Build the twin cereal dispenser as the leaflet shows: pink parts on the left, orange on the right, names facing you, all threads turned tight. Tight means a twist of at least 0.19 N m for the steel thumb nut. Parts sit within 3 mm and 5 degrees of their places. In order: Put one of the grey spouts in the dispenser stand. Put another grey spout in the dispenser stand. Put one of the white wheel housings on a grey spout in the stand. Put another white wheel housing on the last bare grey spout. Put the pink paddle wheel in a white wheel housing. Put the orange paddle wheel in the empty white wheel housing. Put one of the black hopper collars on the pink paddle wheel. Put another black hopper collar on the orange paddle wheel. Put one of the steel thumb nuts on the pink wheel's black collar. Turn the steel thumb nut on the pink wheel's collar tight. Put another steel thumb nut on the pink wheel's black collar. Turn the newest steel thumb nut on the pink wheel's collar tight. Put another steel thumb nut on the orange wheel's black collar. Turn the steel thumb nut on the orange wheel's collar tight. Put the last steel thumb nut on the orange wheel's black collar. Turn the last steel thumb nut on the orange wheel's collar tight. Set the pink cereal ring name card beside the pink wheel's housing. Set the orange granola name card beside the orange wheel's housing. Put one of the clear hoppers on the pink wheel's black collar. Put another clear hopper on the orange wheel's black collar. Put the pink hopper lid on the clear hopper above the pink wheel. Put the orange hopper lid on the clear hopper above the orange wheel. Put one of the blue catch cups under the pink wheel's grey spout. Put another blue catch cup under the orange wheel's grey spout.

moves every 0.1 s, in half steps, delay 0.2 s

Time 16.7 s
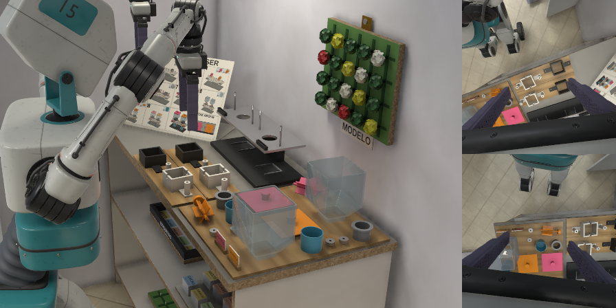C524 R475646631500600500480500598128e455596561 L436632711500600500480500598128e370600715

hold
R500496500 L500496500
R500486500e500486500 L500486500e500486500
R500474500e500472500 L500474500e499472502
R500462500e500462500 L500462500e500462500
R500454500e499460502 L500454500e502458497
R499450502e498460503 L500450500e503456495
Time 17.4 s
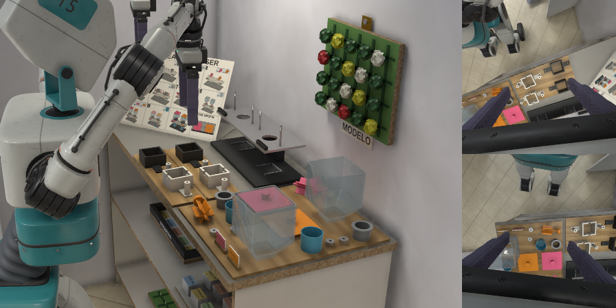C524 R475641631500600500480500598128e455593561 L436627711500600500480500598128e370596715

R500456500e499460502 L500456500e501458498
R500462500e500460500 L500460500e499460502
R500462500e501460498 L500462500e499460502
R500460500e501460498 L500462500e499460502
R500458500e500458500 L500458500e500460500
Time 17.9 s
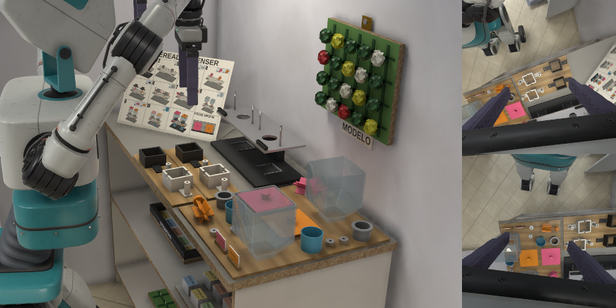C524 R475629631500600500480500598128e454582561 L436614711500600500480500598128e370585715

R500458500e500458500 L500458500e500460500
R500460500e500460500 L500460500e500460500
R500462500e500460500 L500462500e500460500
R500462500e500460500 L500462500e500460500
R500462500e501460498 L500462500e500460500
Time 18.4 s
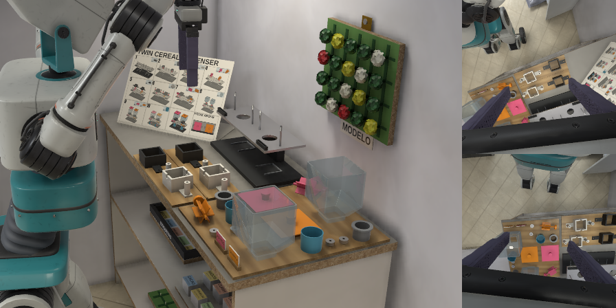C524 R475617631500600500480500598128e454571561 L436603711500600500480500598128e370573715

R500466500e502460497 L500466500e498462503
R500478500e502466497 L500478500e497470505
R500492500
L500498500
hold
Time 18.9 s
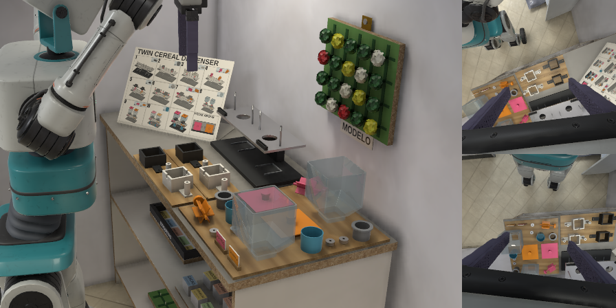C524 R475609631500600500480500598128e455560561 L436595711500600500480500598128e370563715

hold
hold
B500500504
B500500517
B500500534
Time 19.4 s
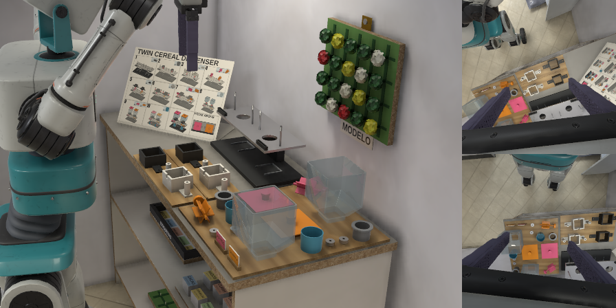C524 R475609631500600500479500598128e455560561 L436595711500600500479500598128e370563715

L496500502 B500500549
B500500559
R499500502 B500500563
R499500502 B500500562
L500500500 B500500555
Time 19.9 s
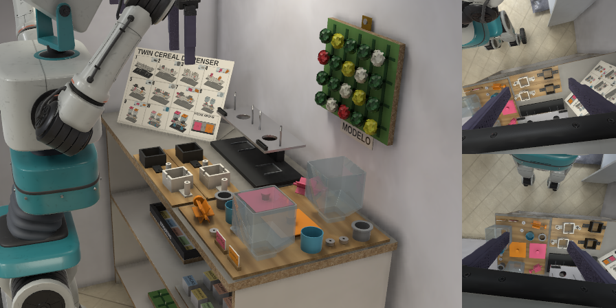C524 R469609646500600500463500593128e460560571 L417595718500600500463500593128e354563712

B500500544
R501498498 B500500529
L503498499 B501500512
R504500498 B510500501
L504500500 B525500498
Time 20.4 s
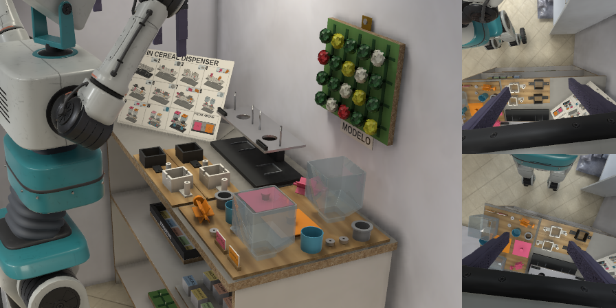C524 R461609660500600500448500586128e465560587 L397595722500600500448500585128e334563704

B539500500
L509504505 B546500501
B545500500
B536500500
B520500500
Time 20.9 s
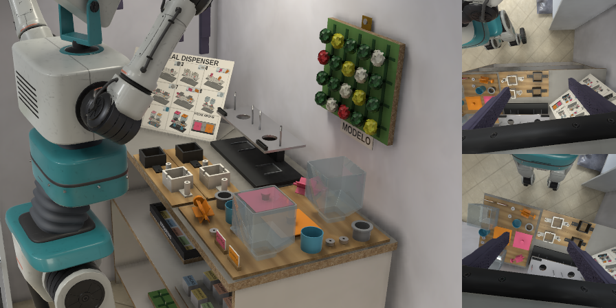C524 R477609669500600500448500586128e478560594 L414595732500600500448500586128e347563712

B505500498
B498500493
B498500484
B499500475
B500500467
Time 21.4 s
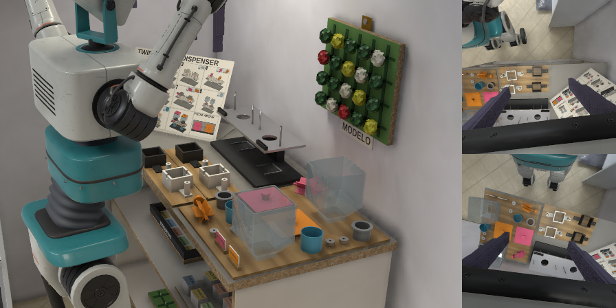C524 R483609671500600500450500586128e487560599 L421594735500600500450500586128e357563718

R501500498 L503500499 B501500460
B501500453
B500500446
B500500440
L500500500 B500500434
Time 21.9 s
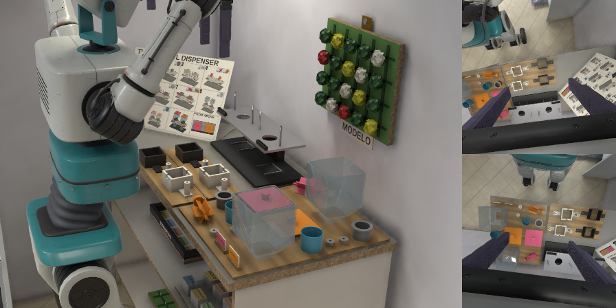C524 R491609659500600500463500593128e484559588 L439595731500600500463500593128e371563723

B500500430
R501500498 B500500426
B500500424
L501500498 B500500422
B500500421
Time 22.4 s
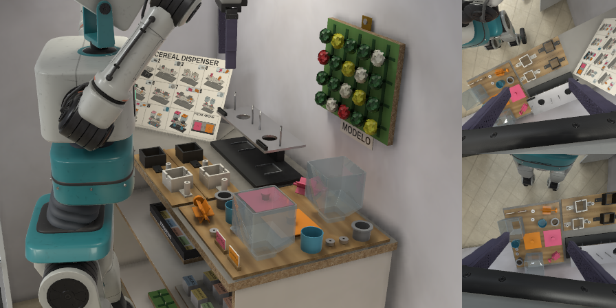C524 R499609635500600500490500599128e473560569 L468595718500600500490500599128e400563729

B500500420
B500500421
B500500423
B500500425
B500500429
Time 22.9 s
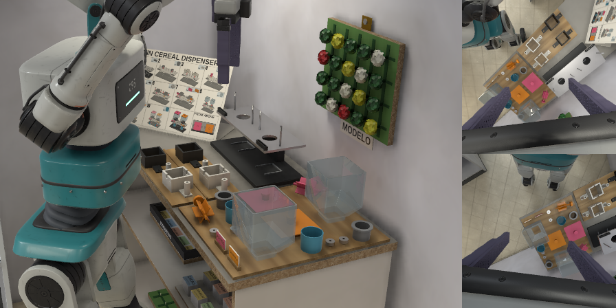C524 R499609606500600500521500598128e455560551 L496595694500600500520500598128e434562726

B500500433
B500500438
L499500502 B500500444
B500500451
B500500457
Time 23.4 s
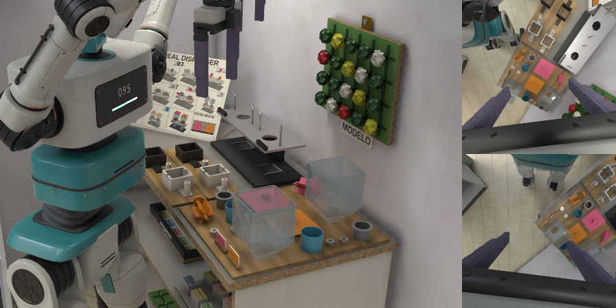C524 R492609582500600500545500589128e435560540 L513595668500600500545500589128e462562714

B500500464
R501500503 B500500473
L501500503 B500500481
B500500489
L499500502
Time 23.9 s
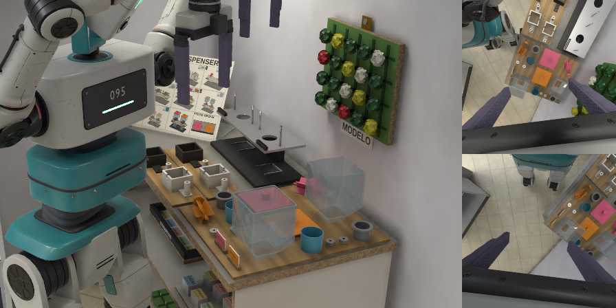C524 R487609570500600500557500582128e422560537 L518595653500600500557500582128e476562705

hold
hold
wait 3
L501502503
L500504507497496501500
L501506510497494501500
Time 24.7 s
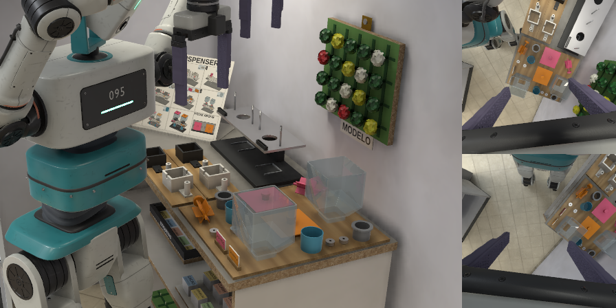C524 R486609570500600500558500581128e421560537 L519595652500600500558500581128e477563704

L501508514496492500500e492508514
L500510519495490501500e488510521
L500514523492488502500e487516525
L502520527492486502500e487522529
L502524527491486504500e488526532
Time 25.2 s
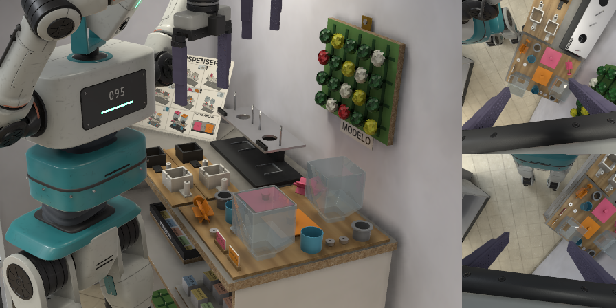C524 R486609570500600500558500581128e421559537 L519597655499600496553503585128e476565708

L501528526488484504500e487528534
L499532525487484506500e487534537
L497536524486484508500e489540538
L497542521485484510500e489546538
L496548514484484511500e492550537
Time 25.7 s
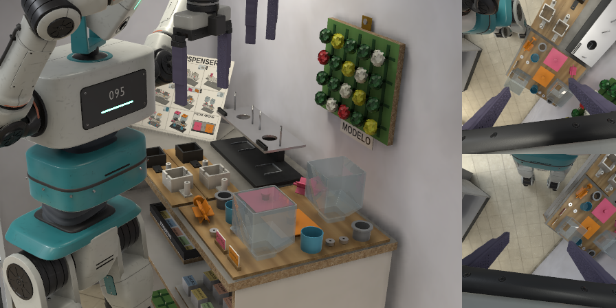C524 R486609570500600500558500581128e421559537 L519604663497599485540515590128e472573717

L494550506484486511500
L492554498483488513500
L490556489482490515500e503562530
L487556478482492515500e509562524
L484554469483494516500e515560518
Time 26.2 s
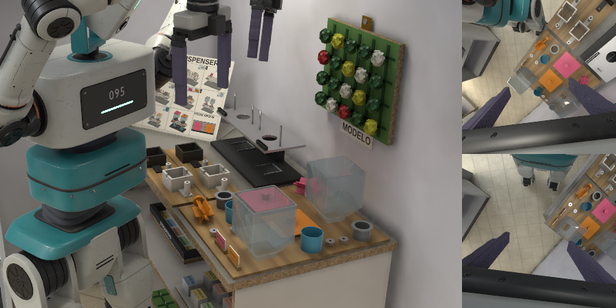C524 R486609570500600500558500581128e421559537 L518618666489594468524534591128e471588727

L480552460485498517500e522562513
L478550452485500517500e531564507
L480546444489498519500e538566502
L486542438494494522500e552558492
L490540431498492522500e560550482
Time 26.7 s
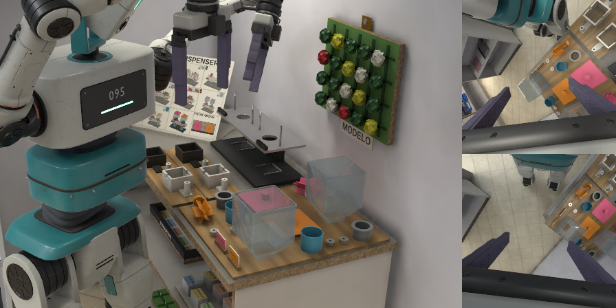C524 R486609570500600500558500581128e421560537 L513633656477585452513551585128e476606732

L488538427502492520500e564544475
L483532427509494517500e567534470
L478526428512496514500e567516463
L473526432514496511500
L474524438517494506500
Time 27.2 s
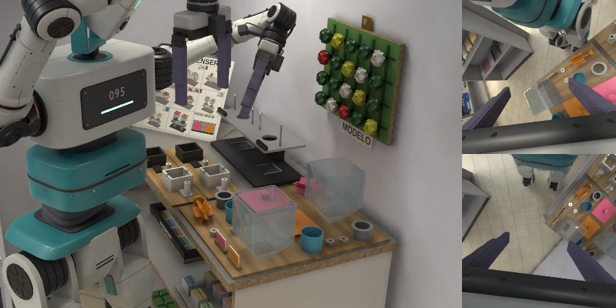C524 R486609570500600500558500581128e421560537 L509643637464579451497552585128e492619726

Re498500499 L474522447520494502500e553486455
L475522452522494499500e543468456
L475524457525490497500e541458455
L478524466526488492500e534454455
L486522477523488488500e525454459
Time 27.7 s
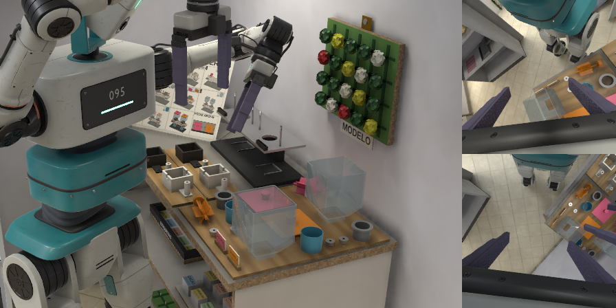C524 R486609570500600500558500581128e421559537 L502650621461585463491536593128e508617714

L489520487522488487500e517452464
L495520492522486487500e512452468
L501518498520486486500e505448473
L505516503518484485500e498448476
L509514508517484484500e494452480
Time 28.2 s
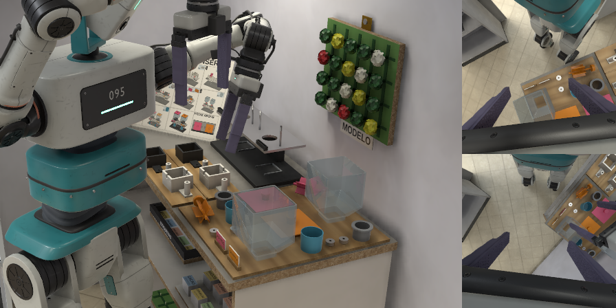C524 R486609570500600500558500581128e421559537 L498656615474595481482515597128e515603702

L511512509514486485500e493456481
L513508510513486487500e490460485
L513506513512486488500e489464487
L513504513509488489500e487468490
L513504510506490490500e489472491
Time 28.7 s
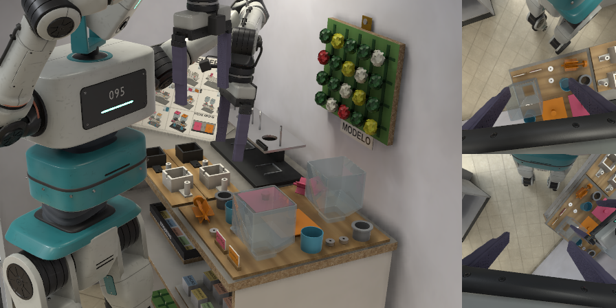C524 R486609570500600500558500581128e421560537 L500660617490599493468503595128e513590696

L509504508505490491500e492480493
L508502507504492493500e494486494
L504500505503496495500e495490497
Le497494498
L502500501
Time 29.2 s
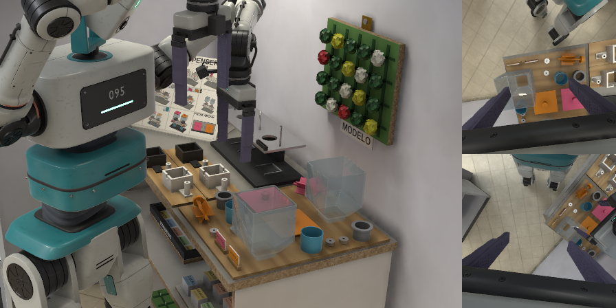C524 R486609570500600500558500581128e421559537 L503661619499600499459500591128e510583694

hold
L500500500
hold
R489504491 L511494502500498500497
R473510475 L531486502501496498500e509518505
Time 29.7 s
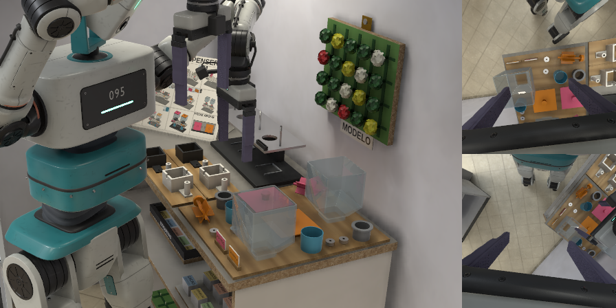C524 R486609570500600500558500581128e421559537 L504661620500600500458500591128e510583694

R459516459 L556484504501492498491e517534503
R448520447 L581490505504488498500e520534502
R442522442 L597496505504486498493
R442522442 L602500505502484497500e517524491
R441522443 L604500506503484495494e517520487
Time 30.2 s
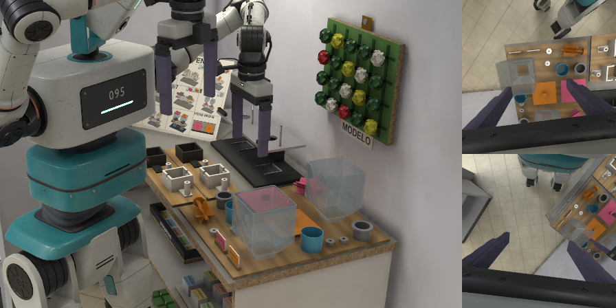C524 R477612562500600500558500581128e412559527 L516658621501600501453500588119e513589695

R441520443 L605500508503486495500e512504479
R441522443 L604500506503486495493e511498474
R441522443 L604500506504484493500
R441522443e437524462 L605500508504484493494
R441522443e435528465 L606500506501486494500
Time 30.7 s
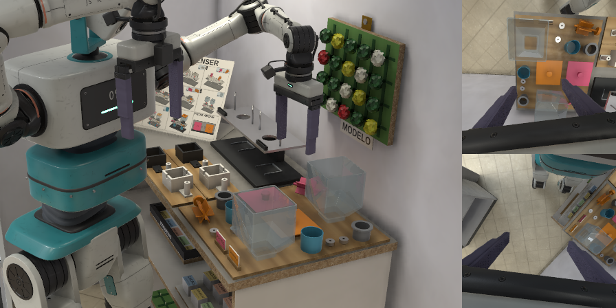C524 R461619546501600500558499581128e394564512 L544658622503600504441498580099e517592690

R441522443e436534466 L606502506501486494494
R441522443 L605504505504486493500
R441522443 L600514504504486493494
R442522442 L593536505501486494500e524536445
R441522443 L572562504501488494500
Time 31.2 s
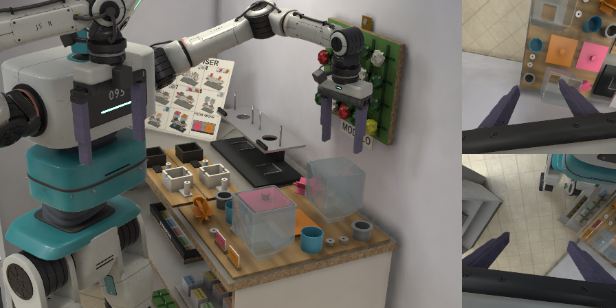C524 R444625530501600500558499581128e375573502 L573659624505600508429498571087e522593677

R441522443 L547584503503490495500
R441522443e440554487 L524596498501492494500
R441522443 L509600496500496496500
R447520449 L503600499501496498497
R458516458 L501598498
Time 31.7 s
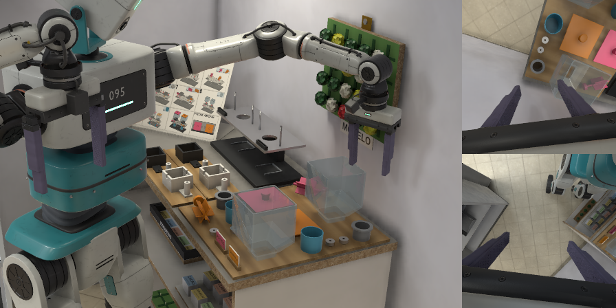C524 R427631514501600501558499581128e358589496 L590677625507599510422499562081e527604666

R473510472 L501586498499498497500e504528493
L500566500499498497500e504524493
L500540500e502520497
R500498500 L500516500e500504500
Le501496498
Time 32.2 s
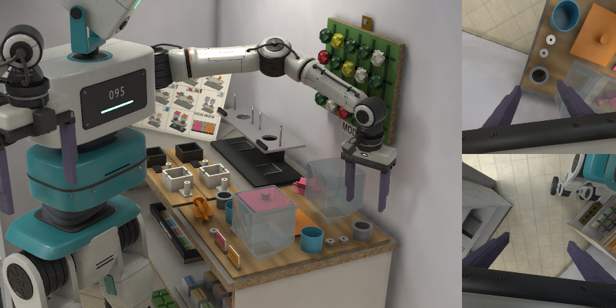C524 R417635504501600500558499581128e350600495 L590702625508599511420499560078e529614664

hold
hold
R502500501
hold
L500500500
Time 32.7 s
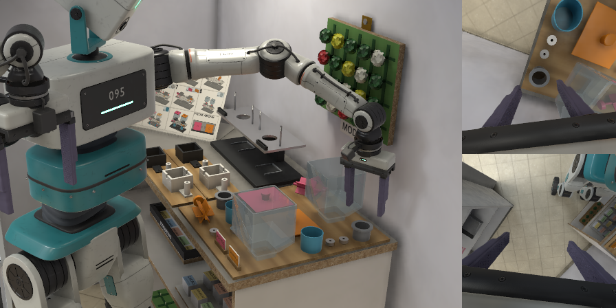C524 R417635504500600500558500581128e350600495 L590704625508599511420500560078e529615663

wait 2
L499518502500498500500
L497538501
L498544499
L500542500
L502538501
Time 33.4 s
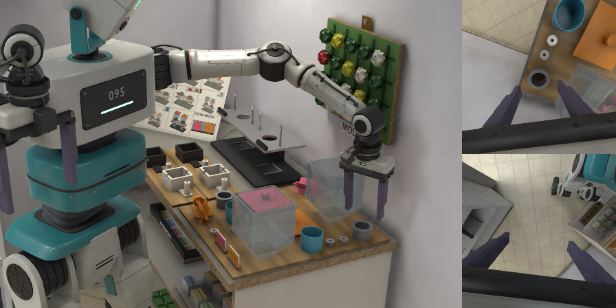C524 R417635504500600500558500581128e350600495 L590708625508599511419500559078e529617663

L499532502
L498518499
hold
L500500500
L500500500500500500460
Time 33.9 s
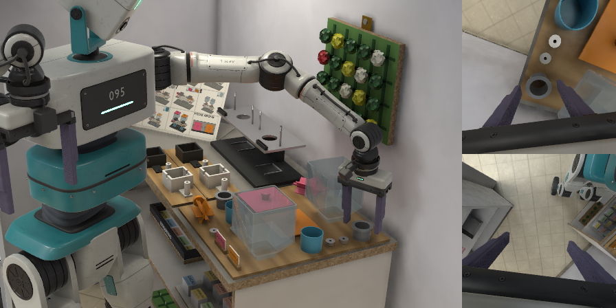C524 R417635504500600500558500581128e350600495 L589717625508599511420500559078e529622661

L502500501500500500460
L500500500500500500460
hold
L500500500500500500460
L502500501500500500490
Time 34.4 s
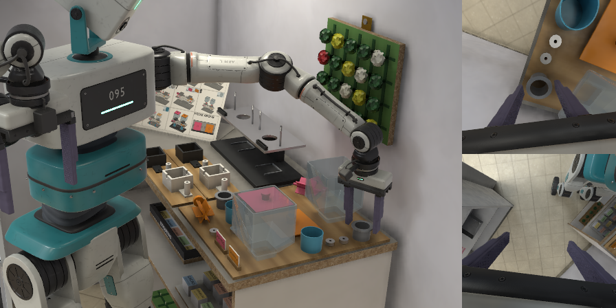C524 R417635504500600500558500581128e350600495 L589717625508599511420500559058e529622661

L500500500500500500490
L500500500500500500490
L500500500
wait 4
L500474500
L500446500500502500500
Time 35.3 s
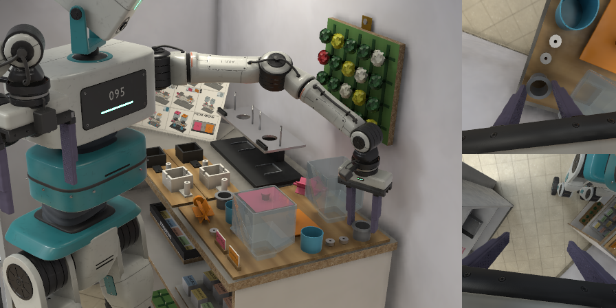C524 R417635504500600500558500581128e350600495 L590717625508599511419500559056e529622661

L500420500500504500500
L500406500500504500500e495448516
L500398500502504501500
L499396502502506501500
L500396500500506500500
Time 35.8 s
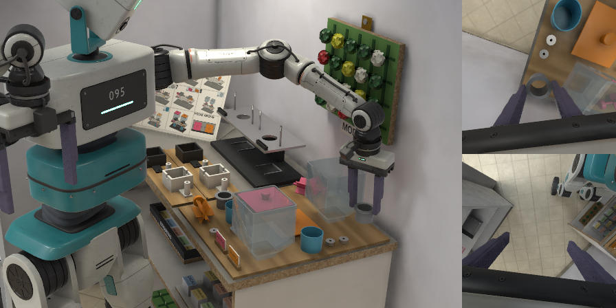C524 R417635505500600500558500581128e350600495 L590701625509599511421501561056e529613665

L497398501500506500500
L486400503502508501500e487454511
L470406507502510501500e483452525
L445428518501514503500e477460554
L421454527501518503500e473478579
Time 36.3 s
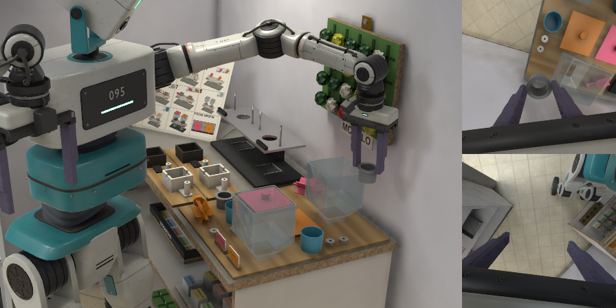C524 R417635504500600500558500581128e350600495 L588672626510599510425500566056e526601669

L408478536499520502500e470494592
L409494543499522502500
L423500561501522503500
L442502580501522503500
L469504591501522503500
